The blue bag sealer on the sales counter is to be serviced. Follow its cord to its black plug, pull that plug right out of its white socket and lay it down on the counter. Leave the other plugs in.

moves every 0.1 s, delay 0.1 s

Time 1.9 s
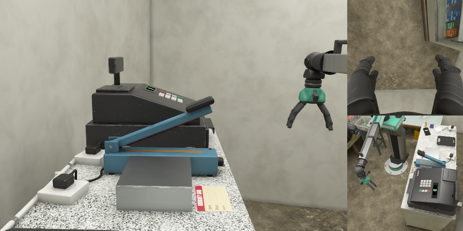C511 R633568548500600500403500523126t518426647i518574647m482574647r482426647e635506523

hold
R500497500
R500490500e500490500
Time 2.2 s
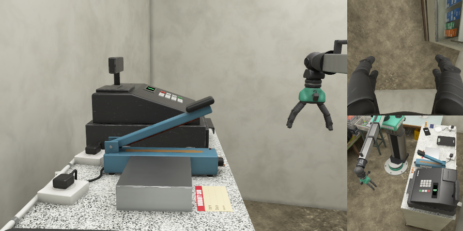C511 R633568548500600500403500523126t518426647i518574647m482574647r482426647e635506523

R500482500e500483500
R500477500e500479500
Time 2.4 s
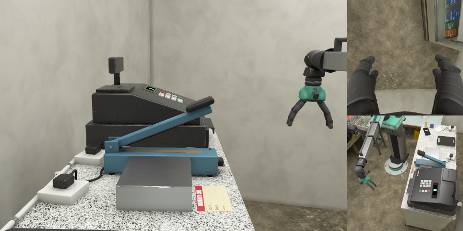C511 R633564548500600500403500523126t518426647i518574647m482574647r482426647e635502523

R500478500e500478500
R500482500e500482500
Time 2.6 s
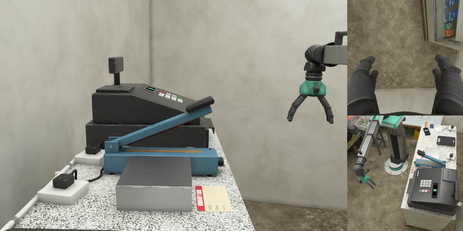C511 R633560548500600500403500523126t518426647i518574647m482574647r482426647e635500523

R500490500e500490500
R500498500
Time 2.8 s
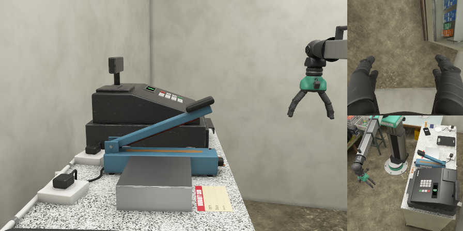C511 R633556548500600500403500523126t518426647i518574647m482574647r482426647e635495523

hold
hold
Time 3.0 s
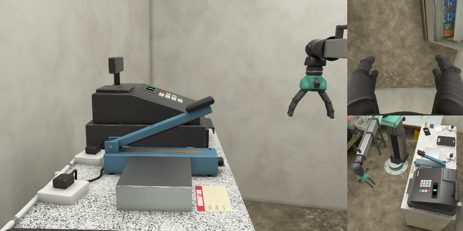C511 R633556548500600500403500523126t518426647i518574647m482574647r482426647e635495523

hold
R495500491t500506500i500494500m500494500r500506500
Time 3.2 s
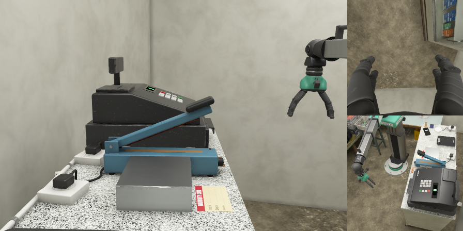C511 R633556548500600500403500523126t518426647i518574647m482574647r482426647e635495523

R490500480t500512500i500488500m500488500r500512500
R484499469
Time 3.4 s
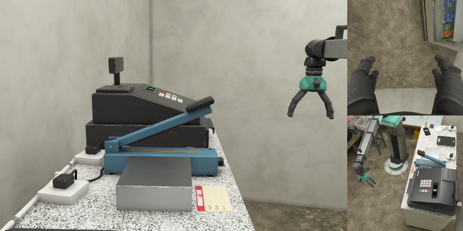C511 R630556544500600500403500523120t518432647i518568647m482568647r482432647e633495519

R480500461t500509499i500490499m500490499r500510499
R478500456t500506500i500489500m500489500r500511500
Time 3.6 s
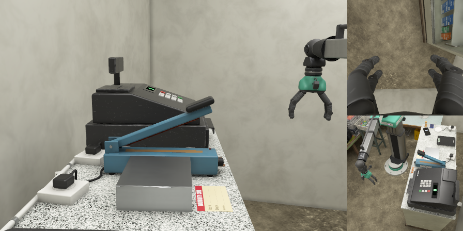C511 R627556538500600500403500523109t518438647i518562647m482562647r482438647e631495515

R476500453t500506500i500489500m500489500r500511500
R475500452t500506500i500488500m500488500r500512500
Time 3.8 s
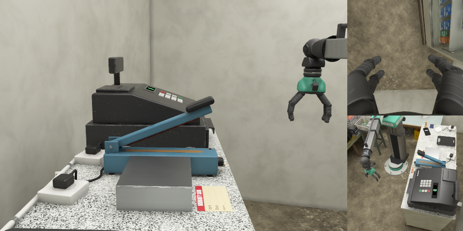C511 R622556528500600500403500523099t518441647i518556647m482556647r482444647e627495506

R476500452t500507500i500489500m500489500r500511500
R476500452t500507500i500488500m500488500r500512500
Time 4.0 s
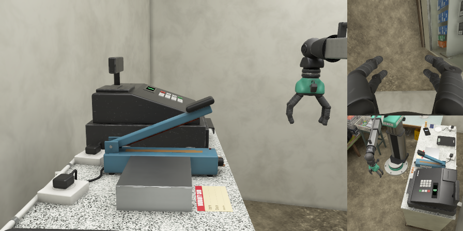C511 R616556517500600500403500523088t518445647i518549647m482549647r482451647e622495495

R475500452t500508500i500488500m500488500r500512500
R475500452t500508500i500489500m500489500r500511500
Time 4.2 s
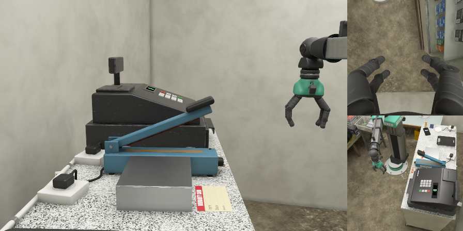C511 R609556504500600500403500523074t518451647i518541647m482541647r482459647e615495479

R476500453t500509500i500495500m500495500r500505500
R476500452t500509500i500496500m500496500r500504500
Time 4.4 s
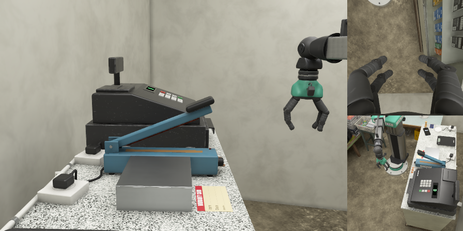C511 R604556496500600500403500523066t518455647i518536647m482536647r482464647e612495474

R476500452t500510500
R475500452t500510498i500482496m500482496r500518496
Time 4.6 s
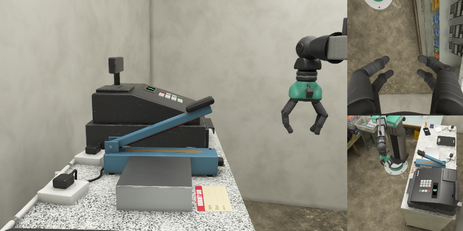C511 R597556482500600500403500523057t518462647i518535647m482535647r482465647e606495458

R475500453t500502500i500499500m500499500r500501500
R474500453t500501500
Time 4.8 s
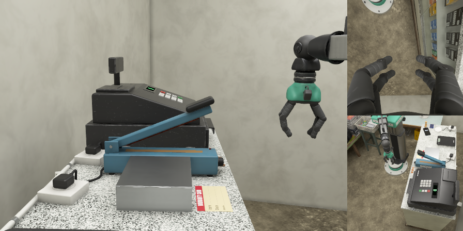C511 R593556474500600500403500523045t518467646i518527645m482527645r482473645e603495453

R472500454
R469500456
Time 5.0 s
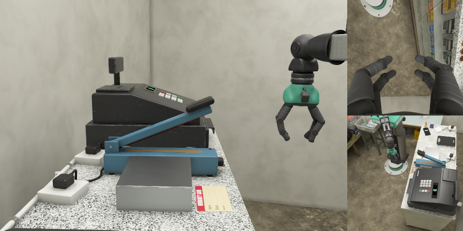C511 R587556464500600500403500523050t518466646i518531646m482531646r482469646e599495444

R467500458i500502500m500502500r500498500
R465500459
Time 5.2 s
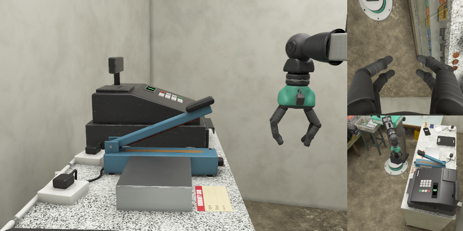C511 R579556454500600500403500523051t518466646i518533647m482533647r482467647e593495434

R463500461
R461500464
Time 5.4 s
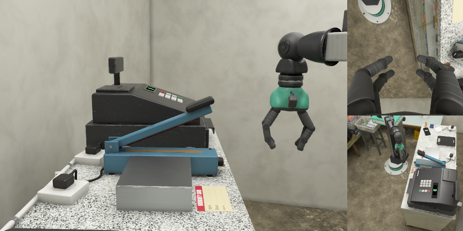C511 R571556445500600500403500523052t518466646i518534647m482534647r482466647e587495426

R459500467
R456500469
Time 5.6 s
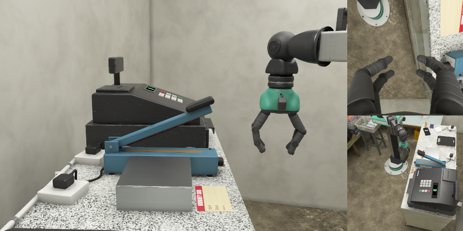C511 R562556438500600500403500523052t518466646i518534647m482534647r482466647e579495419

R454500472
R452500476
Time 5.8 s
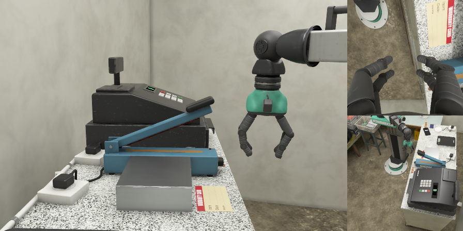C511 R552556431501600500403500523052t518466646i518534647m482534647r482466647e571495414

R451500479
R449500482
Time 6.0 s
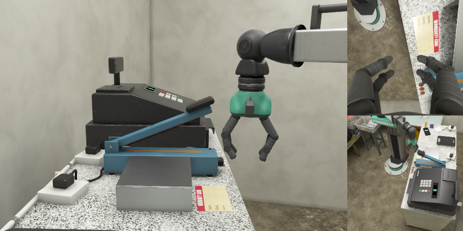C511 R541556426501600500403500523052t518466646i518534647m482534647r482466647e561495410

R448500485
R448500488
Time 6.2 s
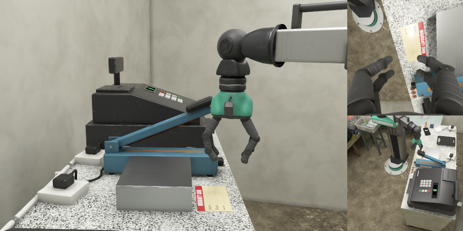C511 R526556422501600500403500523052t518466646i518534647m482534647r482466647e546495406

R447500490
R447500493
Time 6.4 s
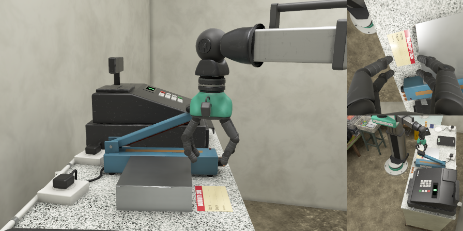C511 R517556420501600500403500523052t518466646i518534647m482534647r482466647e540495406

R446500496
R446500498
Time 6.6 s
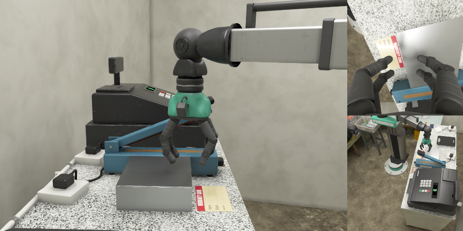C511 R502556419500600500403500523052t518466646i518534647m482534647r482466647e523495405

R446500498
R447500498
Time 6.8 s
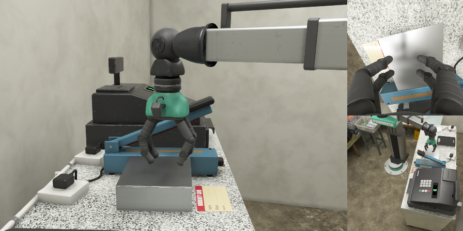C511 R490556419500600500403500523052t518466646i518534647m482534647r482466647e511495406

R447500499
R446500499
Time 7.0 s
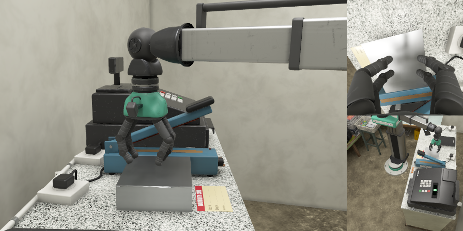C511 R481556419500600500403500523052t518466646i518534647m482534647r482466647e505495406

R446500499
R446500499
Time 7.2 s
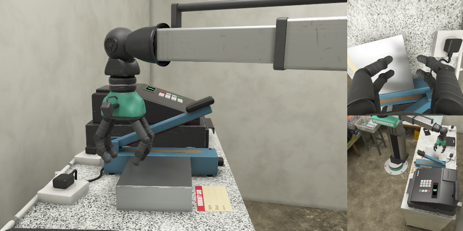C511 R469556419500600500403500523052t518466646i518534647m482534647r482466647e494495407

R447500498
R451500499500501500500
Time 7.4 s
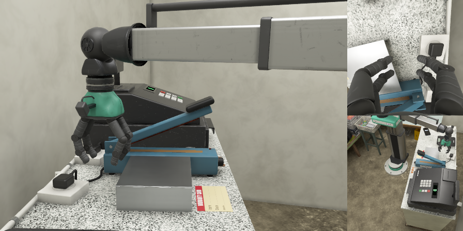C511 R454556418500600500403500523052t518466646i518534647m482534647r482466647e476495408

R457500499
R466500499
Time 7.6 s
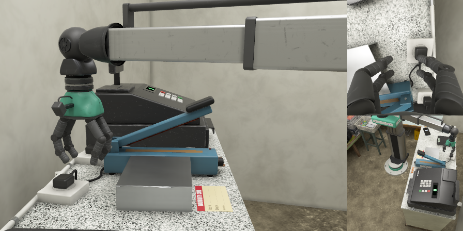C511 R446556418501600500403501523052t518466646i518534647m482534647r482466647e471495408

R474500499500500501500
R484500499
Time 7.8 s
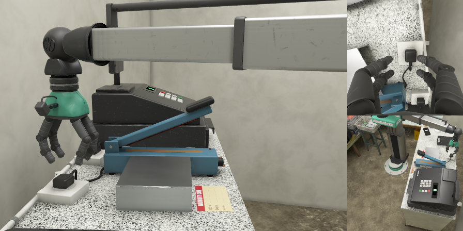C511 R439556418501600500403501524052t518466646i518534647m482534647r482466647e463495408

R492500500
R497500500
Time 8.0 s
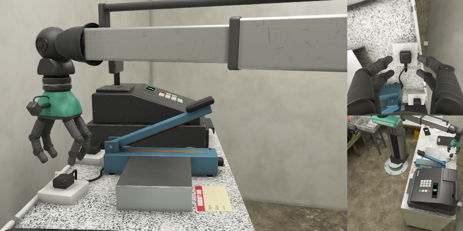C511 R436556418500600500403500524052t518466646i518534647m482534647r482466647e459495408

hold
hold
